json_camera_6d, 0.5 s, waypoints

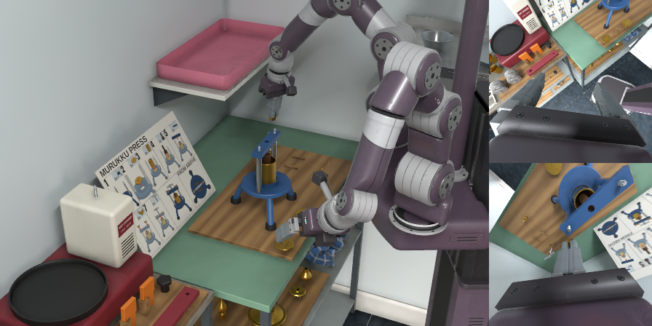R 85 -153 2145, -10 77 63, -83 28 -48, 3. L 124 158 1551, -41 36 84, 91 6 41, 94. Base. Camera 1269, 0 -86 -50
{"right": {"position": [0.085, -0.153, 2.145], "rotation": [0.552, 0.567, -0.611, -0.827, 0.284, -0.484], "gripper": 0.003}, "left": {"position": [0.124, 0.158, 1.551], "rotation": [-0.096, -0.931, 0.352, 0.908, 0.063, 0.413], "gripper": 0.094}, "base": [0.000, 0.000, 0.000]}

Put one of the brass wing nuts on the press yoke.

{"right": {"position": [0.092, -0.124, 2.148], "rotation": [0.553, 0.566, -0.612, -0.827, 0.285, -0.484], "gripper": 0.000}, "left": {"position": [0.124, 0.158, 1.551], "rotation": [-0.095, -0.931, 0.352, 0.908, 0.063, 0.414], "gripper": 0.094}, "base": [0.000, 0.000, 0.000]}
